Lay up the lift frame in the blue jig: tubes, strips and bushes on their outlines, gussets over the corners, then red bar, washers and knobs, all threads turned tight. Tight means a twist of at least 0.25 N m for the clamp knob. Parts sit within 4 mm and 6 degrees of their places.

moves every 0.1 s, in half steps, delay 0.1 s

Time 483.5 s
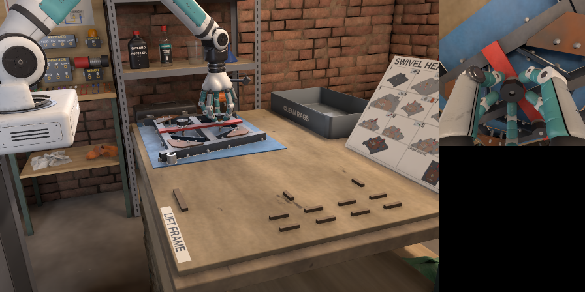C520 R499584555501600502409501458047t500469646i531490646m519525646r482525646l470491646e436462499

R498498498i499500500
hold
R498498498500500500500
Rt500501500i498500500m499499500r500499500l502500500
Rt500505500i495502500m497496500r502497500l505501500
R498498498500498500500t500508500m495494500r504494500l508503500
R498498498500500500500t500504500i495502500m497497500l505502500
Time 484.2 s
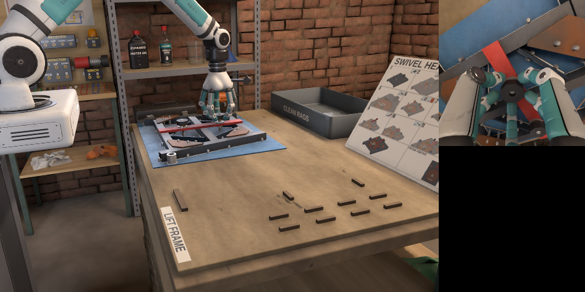C520 R499584555500600500411499455042t500471646i527491647m517524646r483524646l472491647e436463500

R498498498500508500500t500502500i495502500m497496500l505502500
R498498498500544500500t500499500i499500500m500500499l501500500
R498498498500584500500t500512495i485505492m490487492r509488493l516505492
R498498498500602500500t500523487i471510480m481475481r517476482l530509480
R498498498500604500500t500530481i461514470m476468472r522469472l539512470
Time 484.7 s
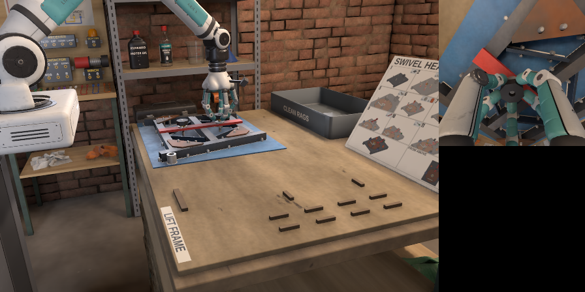C520 R499584555499600500400499497034t500475646i524491647m515520646r486520646l477493647e437463500

R498496498500604498500i463514471l538510470
R498496498500604498500m478469473l538509471
R496496497500604500500i464514472
R496496497500604500500
R496496497500604500500
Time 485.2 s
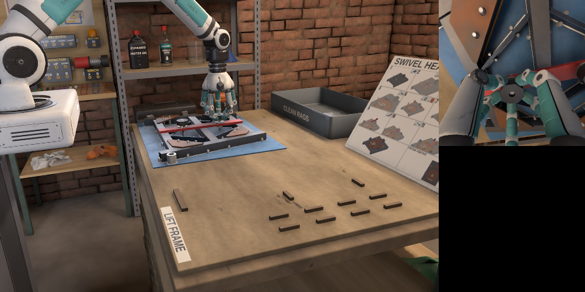C520 R499584555500600500451500587032t500476646i523491646m514520645r486519645l477494646e436463500

R496496497500604500500
R496496497500604500500
R496496497500604500500
R496496497500606500500i464515472m479469474r521469473l539508471
R496496499500606500500
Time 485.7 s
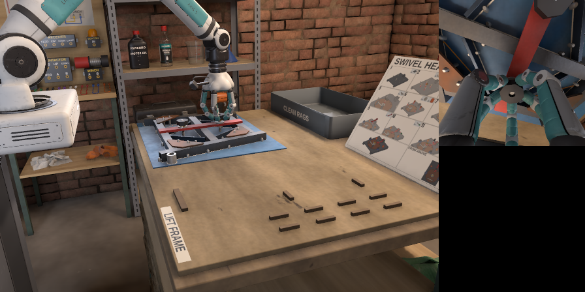C520 R499585555500600500547500588032t500476646i523492646m513520645r486519645l477494646e436463500

R496496499500604500500
R496496499500604500500
R496496499500604500500
R498496500500604500500
R498496500500604500500m481468474l539508471
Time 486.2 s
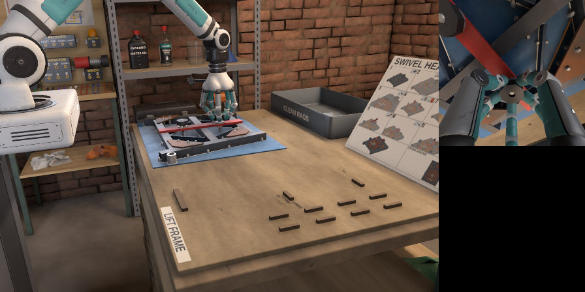C520 R499585555500600499598500518032t500476646i523492646m513520645r486519645l477493646e437463500

R498496500500604500500
R498496500500604500500
R498496500500604500500
R498496500500604498500
R498496500500604498500
